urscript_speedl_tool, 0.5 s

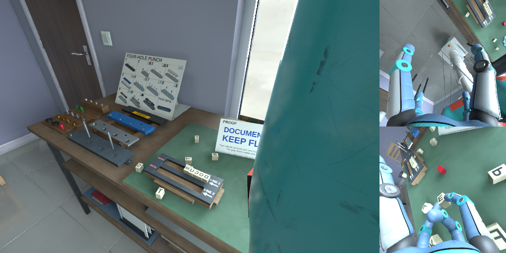R 262 408 261, -65 55 52, 43 83 -34, 73, tips 0 -104 100, 13 0 124, 0 -17 79, -13 0 124. L -202 -12 104, 0 100 0, 50 0 87, 126, tips 0 73 123, 73 0 123, 0 -73 123, -73 0 123. Base. Head -60 32. Camera 466, 0 53 85, 100 0 0

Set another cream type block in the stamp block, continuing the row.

speedl(in_tool([0.000, 0.016, 0.012, 0.01, 0.00, 0.00]), a=5) # right
rq_move(108) # right
set_thumb([0.000, 0.000, 0.000]) # right
set_index([0.000, 0.000, 0.000]) # right
set_middle([0.000, 0.000, 0.000]) # right
set_ring([0.000, 0.000, 0.000]) # right
speedl(in_tool([0.000, 0.000, 0.000, 0.00, 0.00, 0.00]), a=5) # left
rq_move(0) # left
set_thumb([0.000, 0.000, 0.000]) # left
set_index([0.000, 0.000, 0.000]) # left
set_middle([0.000, 0.000, 0.000]) # left
set_ring([0.000, 0.000, 0.000]) # left
set_base([0.000, 0.000, 0.000])
set_head([0.00, 0.00])
